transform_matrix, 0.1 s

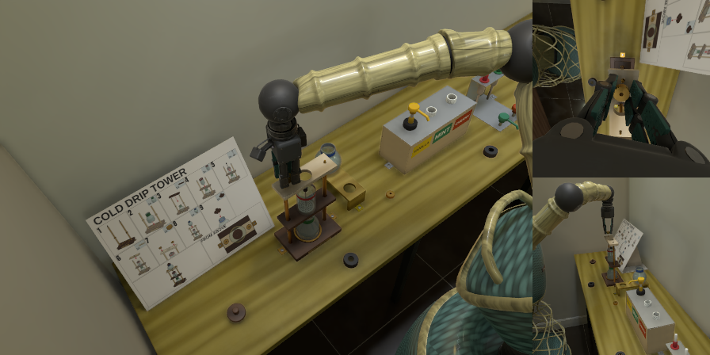R 595 167 1090, -1 0 -100, 100 -1 -1, 24. Camera -28 366 1885, 62 -15 -77, -35 -93 -10
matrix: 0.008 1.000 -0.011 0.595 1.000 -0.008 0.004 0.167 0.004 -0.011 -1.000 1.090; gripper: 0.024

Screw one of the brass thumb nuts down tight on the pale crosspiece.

matrix: 0.009 1.000 -0.010 0.596 1.000 -0.009 0.002 0.165 0.002 -0.010 -1.000 1.087; gripper: 0.016
